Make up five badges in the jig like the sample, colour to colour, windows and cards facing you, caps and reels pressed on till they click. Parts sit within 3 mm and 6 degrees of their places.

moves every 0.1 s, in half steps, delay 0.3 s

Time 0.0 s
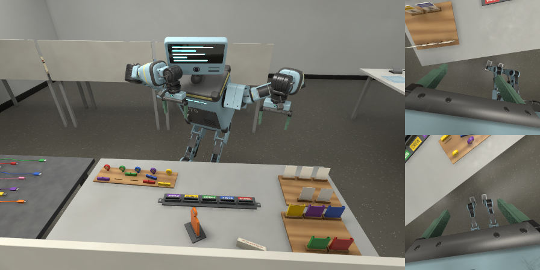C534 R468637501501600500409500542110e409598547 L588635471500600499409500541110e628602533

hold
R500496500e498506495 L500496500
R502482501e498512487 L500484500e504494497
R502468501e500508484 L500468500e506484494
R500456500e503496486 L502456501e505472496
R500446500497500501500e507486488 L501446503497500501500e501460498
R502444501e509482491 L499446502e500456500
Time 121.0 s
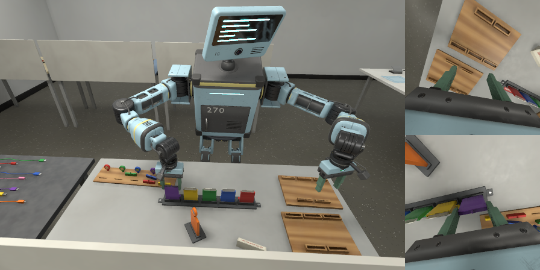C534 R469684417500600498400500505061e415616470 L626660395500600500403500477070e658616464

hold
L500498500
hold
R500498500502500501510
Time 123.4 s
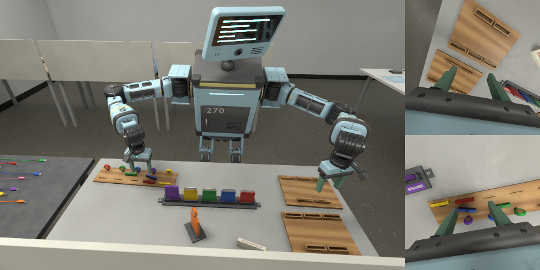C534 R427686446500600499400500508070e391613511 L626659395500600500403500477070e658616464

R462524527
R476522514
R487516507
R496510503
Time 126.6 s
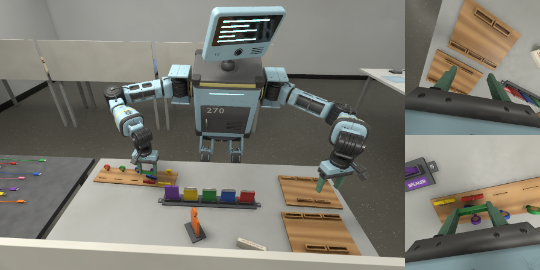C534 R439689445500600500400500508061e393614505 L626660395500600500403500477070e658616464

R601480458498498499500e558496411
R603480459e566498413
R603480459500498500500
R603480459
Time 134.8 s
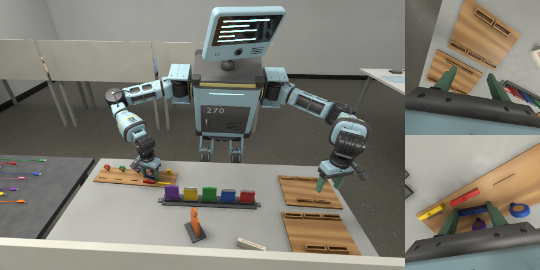C534 R437703452500600500407500537061e393619507 L626660395500600500403500477070e658616464

R538452485500496500500e506484473
R570452473500492500500
R591460464502492501500
R599470461502490501500
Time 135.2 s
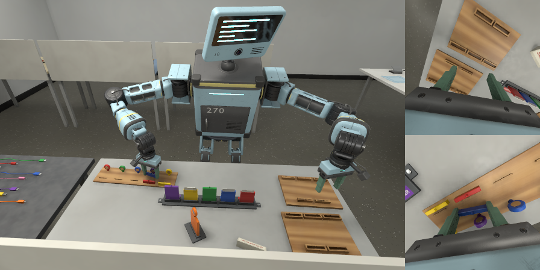C534 R439698451500600500407500537061e392618507 L626660395500600500403500477070e658616464

R600474460500490500500
R600476460498490499500
R602478461498490499500e565500412
R602478461500488500500e572496416
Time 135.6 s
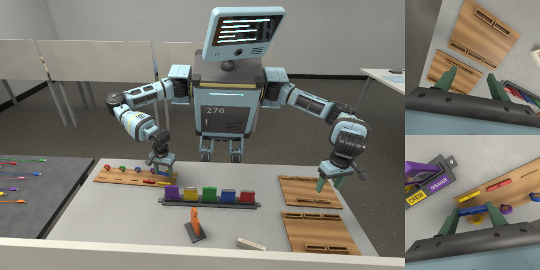C534 R459690443499600500405499530061e399617491 L626660395500600500403500477070e658616464

R603476459500488500500e578496422
R603476459501490498500e582496427
R602478461500490500500e584496435
R602476461498488499500e589496442
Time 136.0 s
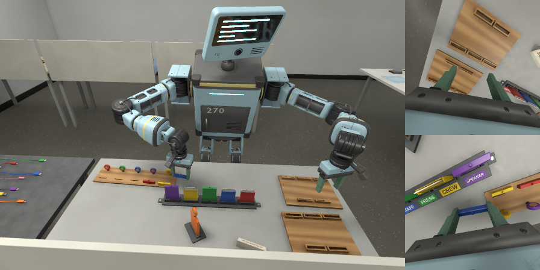C534 R481685434499600500403499522061e412618472 L626659395500600500403500477070e658616464

R600474460498488499500e590492449
R597480462500490500500e593494456
R591480464500492500500e589492463
R583480466498492499500e582492472
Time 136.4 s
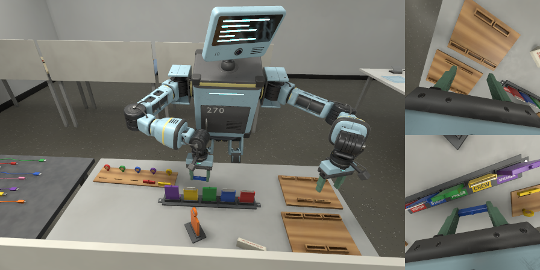C534 R503680425500600500401500514061e431617458 L626659395500600500403500477070e658616464

R573490472498494499500e572496481
R562494475498496499500
R545504481500496500500
R532510488500496500500
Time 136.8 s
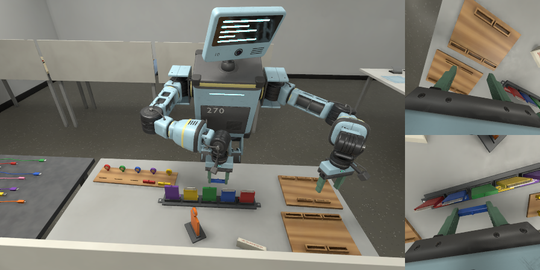C534 R522676418500600500400500508061e451615449 L626660395500600500403500477070e658616464

R518512492
R509514496
R503510499
R502506501
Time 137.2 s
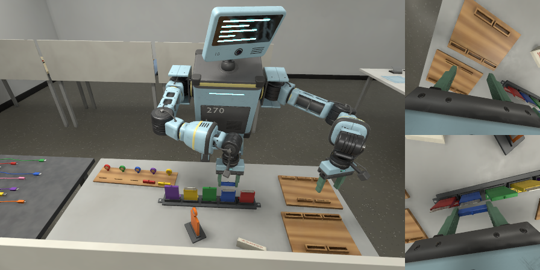C534 R531677414500600500400500505061e462616447 L626660395500600500403500477070e658616464

hold
R500502500
hold
hold
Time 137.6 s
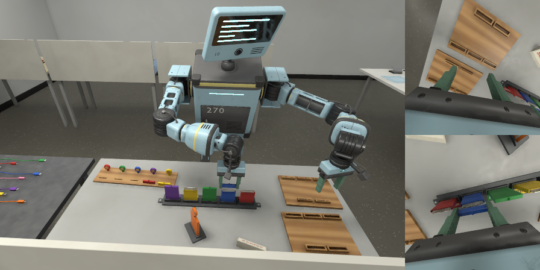C534 R532678414500600500400500505061e464617447 L626660395500600500403500477070e658616464

R498504499497498501500
R499508497496498500500
R500512500496498500500
R500516500
R500518500
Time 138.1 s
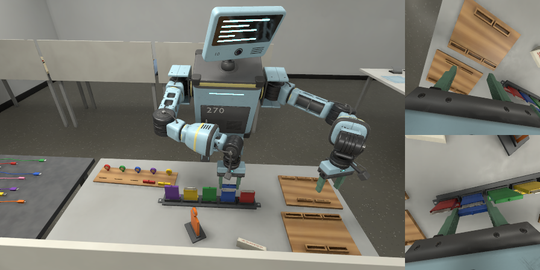C534 R532679413499600499400499504061e464617447 L626660395500600500403500477070e658616464

R500518500
R500518500
R500518500
R500518500
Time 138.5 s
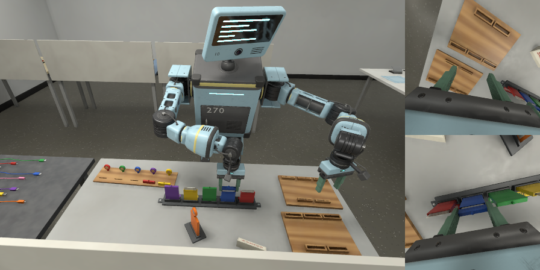C534 R532683413500600498400500504061e463619447 L626660395500600500403500477070e658616464

R500524500
hold
R500520500
R500510500
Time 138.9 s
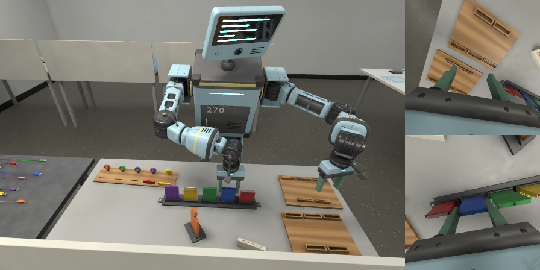C534 R532684413500600497400500504061e464620448 L626659395500600500403500477070e658616464

R498498499
R498496499
hold
hold
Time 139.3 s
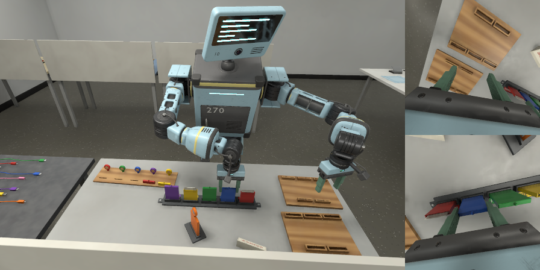C534 R532684413500600498400500504061e464620448 L626660395500600500403500477070e658616464

R500498500
hold
R500500500500500500510
R500500500500500500509
hold
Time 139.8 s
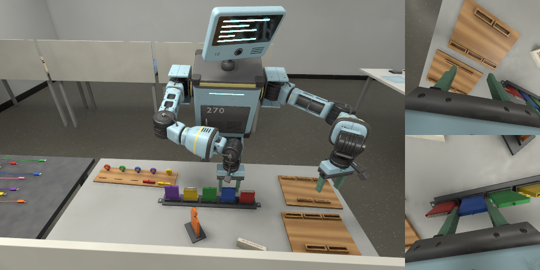C534 R532684413500600497400500504061e463620448 L626659395500600500403500477070e658616464

R500500500
R500496500
R500480500e499482497
R497462501
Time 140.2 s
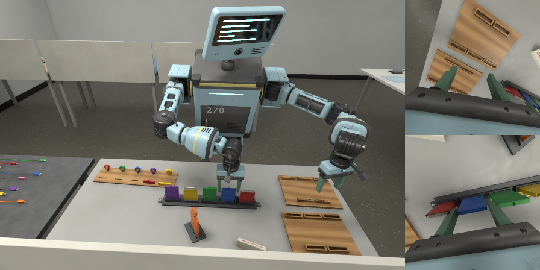C534 R532684413500600497400500504070e463620448 L626659395500600500403500477070e658616464

R484454505
R464462512
R433482522500502500500
R407506531502504501500
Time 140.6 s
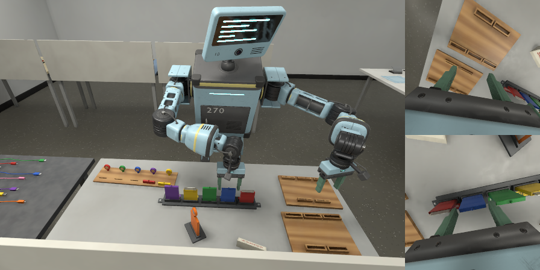C534 R532679413500600497400500504070e463617447 L626660395500600500403500477070e658616464

R397522537e400506532
R397528537503502499500e401504539
R396528536503502499500
R398528535502504501500
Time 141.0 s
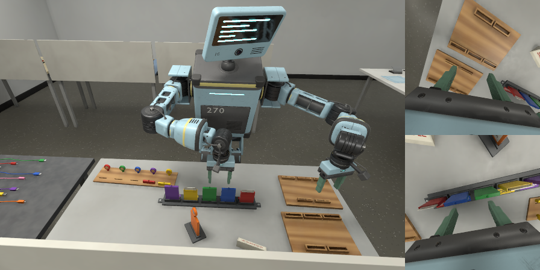C534 R518675418500600497400500505070e449615450 L626660395500600500403500477070e658616464

R398528535
R398528535502502501500
R398528535503502499500e422500566
R401526534503502499500
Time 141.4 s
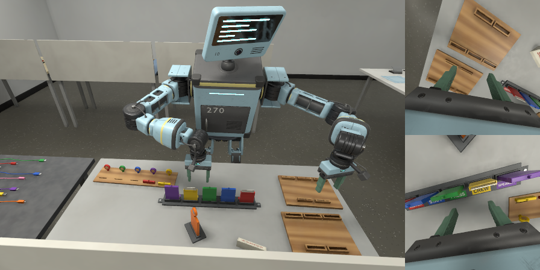C534 R496681426500600498400500507070e428617460 L626660395500600500403500477070e658616464

R410524530
R418524528500504500500
R432524524
R445524520502502501500
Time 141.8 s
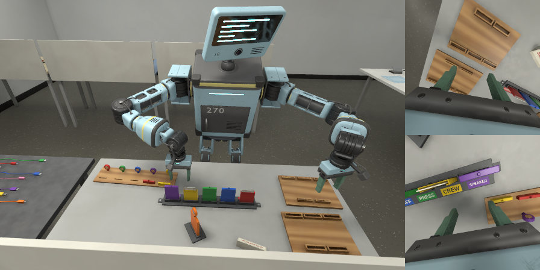C534 R474687434500600499400500509070e411617474 L626660395500600500403500477070e658616464

R462522511
R476520505
R489514503
R496508503
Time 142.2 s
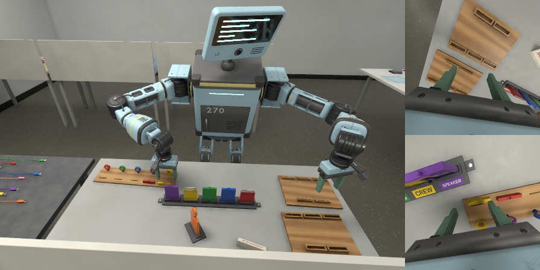C534 R459692439500600500401500511070e402618487 L626659395500600500403500477070e658616464

R500504500
hold
hold
hold
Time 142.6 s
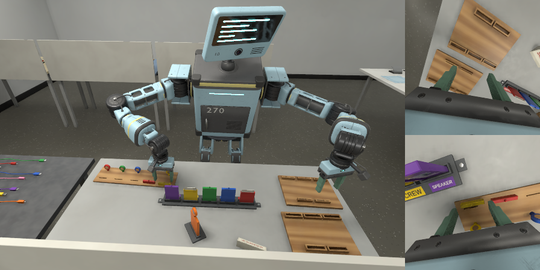C534 R456695440500600500401500511070e400619489 L626660395500600500403500477070e658616464

R500512500
R501524498
R501532498e508508490
R501532498
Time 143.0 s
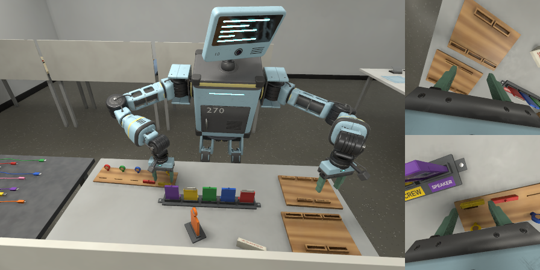C534 R456696440500600500401500511070e400619489 L626660395500600500403500477070e658616464

R500524500
R499514502
R500506500
hold
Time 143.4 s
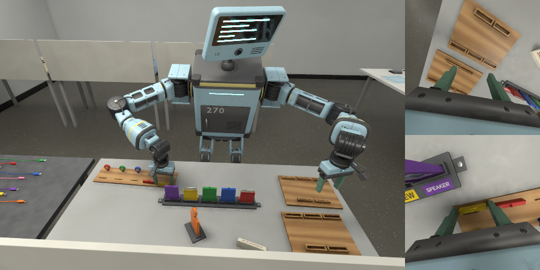C534 R456702440500600500401500511070e402621487 L626660395500600500403500477070e658616464

hold
hold
R500500500500502500482
hold
R500500500500500500500
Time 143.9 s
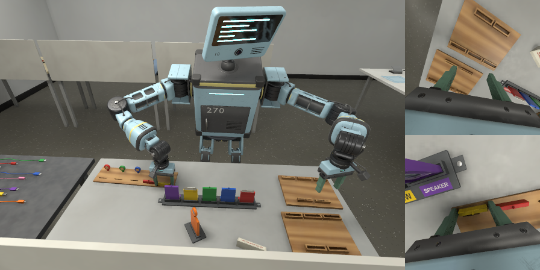C534 R456703440500600500401500511070e402622487 L626660395500600500403500477070e658616464

hold
R500488500
R500468500
R511444492
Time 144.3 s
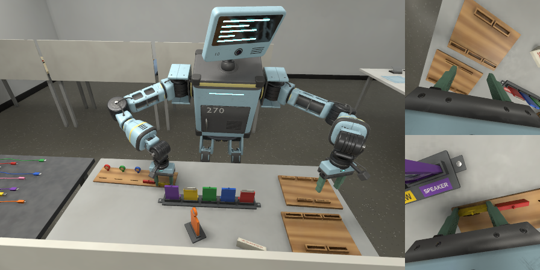C534 R456703440500600500401500511061e402622487 L626660395500600500403500477070e658616464

R530426478500498500500
R553424463500496500500e531472449
R569434449500496500500
R577448444502496501500
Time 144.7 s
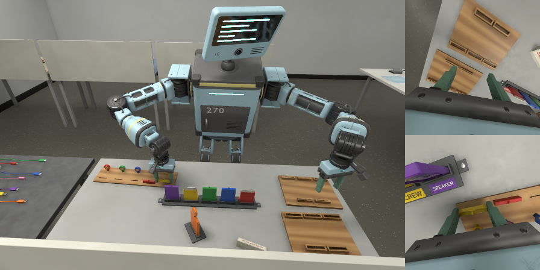C534 R457695439500600500401500511061e401620487 L626659395500600500403500477070e658616464

R578460445500496500500
R575466448498496499500
R567472453500496500500
R557480459
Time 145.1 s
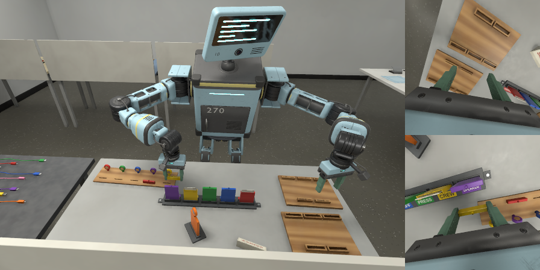C534 R472681428500600500400500508061e410615475 L626660395500600500403500477070e658616464

R545492468498498499500e543492467
R530502478498498499500
R518510487
R508512493
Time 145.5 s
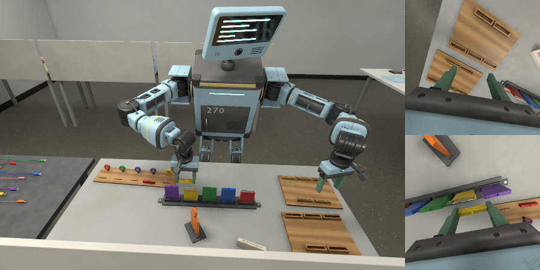C534 R486676418500600501400500506061e423614463 L626660395500600500403500477070e658616464

R504510497
R501506498
hold
hold
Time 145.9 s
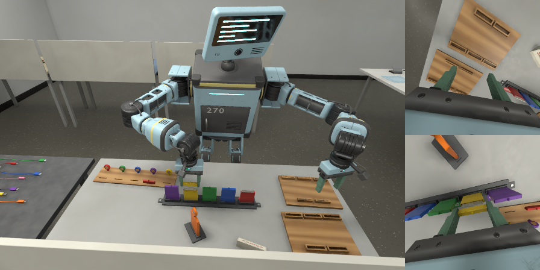C534 R490678415500600500400500505061e428614459 L626660395500600500403500477070e658616464

hold
R500506500
R500510500497502501500
R501514498
R501516498
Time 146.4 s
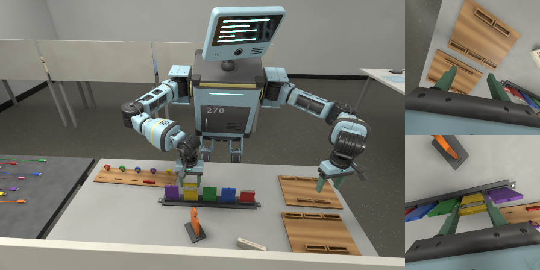C534 R490679415500600500400500505061e428614459 L626660395500600500403500477070e658616464

R500518500
R500518500
R500518500
R500518500
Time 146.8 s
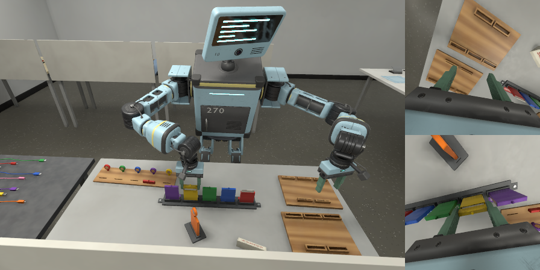C534 R490682415500600499400500506061e428616459 L626660395500600500403500477070e658616464

R500520500
R500526500
hold
R500524500
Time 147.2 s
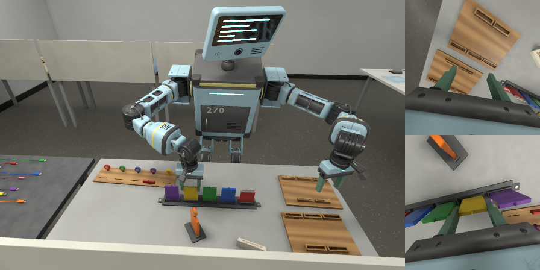C534 R490684415500600499400500506061e428617459 L626659395500600500403500477070e658616464

R500512500
R500502500
R498500499
hold
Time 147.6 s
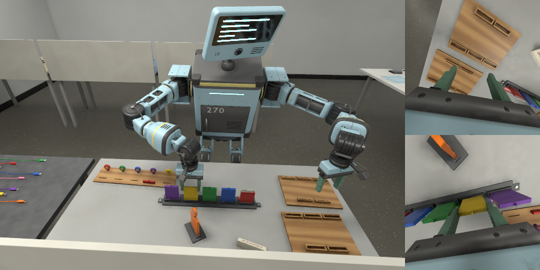C534 R490684415500600499400500506061e429618459 L626660395500600500403500477070e658616464

R500500500
hold
R500500500500500500510
R500500500500500500509
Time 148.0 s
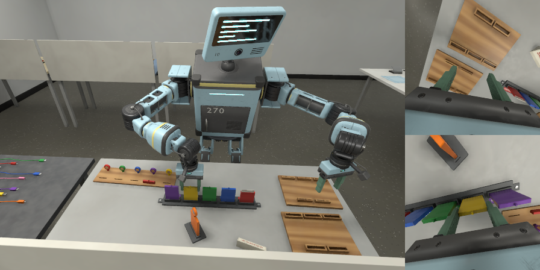C534 R490684415500600499400500506061e428618459 L626660395500600500403500477070e658616464

hold
hold
R500496500
R500478500
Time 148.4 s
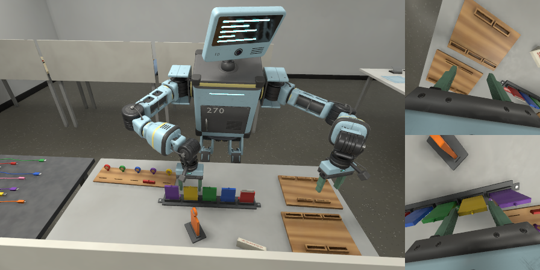C534 R490684415500600499400500506070e428618459 L626659395500600500403500477070e658616464

R497460501
R488454505e488470505
R474460513
R445482529500502500500
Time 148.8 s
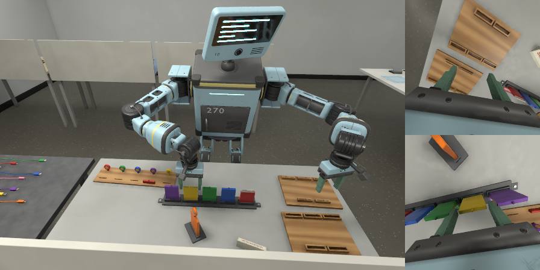C534 R490681415500600499400500506070e428617459 L626660395500600500403500477070e658616464

R419510542
R407528549502504501500
R407534549503504499500
R407538549503504499500
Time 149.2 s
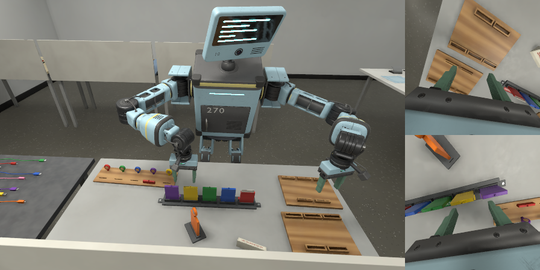C534 R481675420500600498400500507070e422612463 L626660395500600500403500477070e658616464

R408536547500504500500e441502577
R410536546500504500500e448498577
R417532543500504500500
R426532539
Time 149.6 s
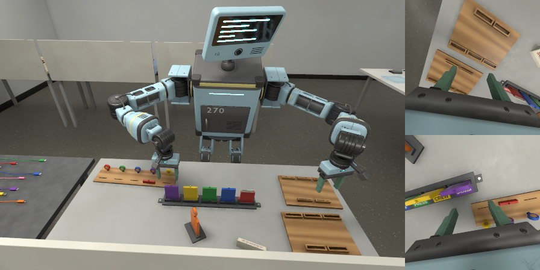C534 R461682431500600500400500510070e406615479 L626660395500600500403500477070e658616464

R436528533502502501500
R449526526
R462524520500502500500
R475522511
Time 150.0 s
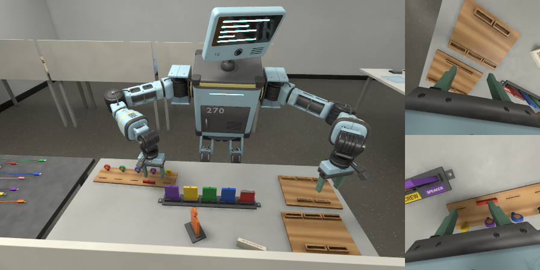C534 R444689440500600499401500512070e397615495 L626659395500600500403500477070e658616464

R485518506
R494514503
R499508502
hold
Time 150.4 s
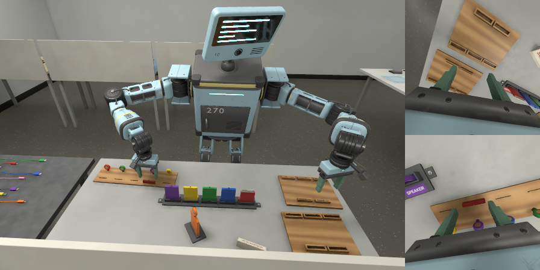C534 R436694444500600500401500513070e394616503 L626659395500600500403500477070e658616464

hold
hold
R500512500
R501524498
R501532498
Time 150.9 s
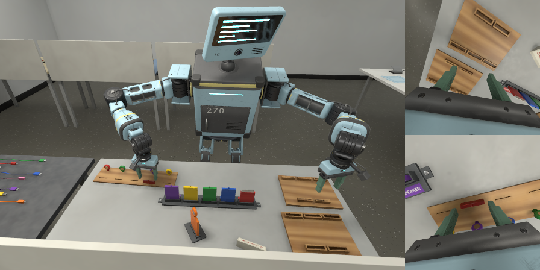C534 R436695444500600500401500513070e394616503 L626660395500600500403500477070e658616464

R500532500
R501524503
R502514501
R500506500
